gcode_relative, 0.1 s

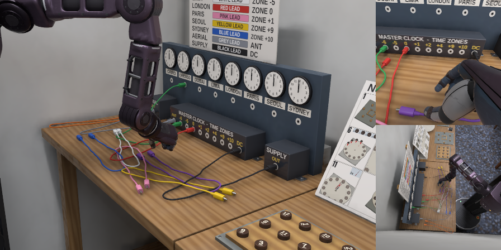R 174 -488 51, 55 28 -79, 46 -89 1, 17, tips 12 19 105, 13 60 105, 6 37 62, -8 34 56, -18 33 50. Base. Camera -995 -724 492, 94 13 -31, 13 -99 0

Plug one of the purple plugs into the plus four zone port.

G91 G1 X0.4 Y6.3 Z-0.8 A0.1 B-0.1 C1.9 S17.0
